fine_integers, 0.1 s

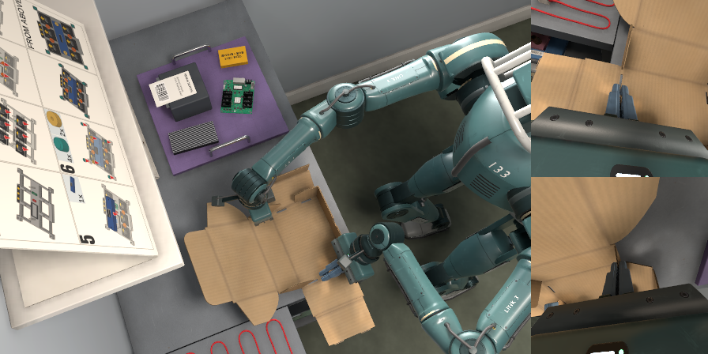R 615 -94 891, -8 -5 -100, 6 -100 5, 2. L 509 106 856, 67 5 -74, 6 -100 -1, 2. Base. Camera 688 388 2301, -7 -37 -93, -95 30 -4
61525,-9403,89060,30889,853,-1269,207,50924,10600,85637,-29050,-893,-11162,248,0,0,0

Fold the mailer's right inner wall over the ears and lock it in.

60552,-9076,89161,30418,-101,375,0,50965,10597,85428,-29054,-871,-11186,2548,19,4,3
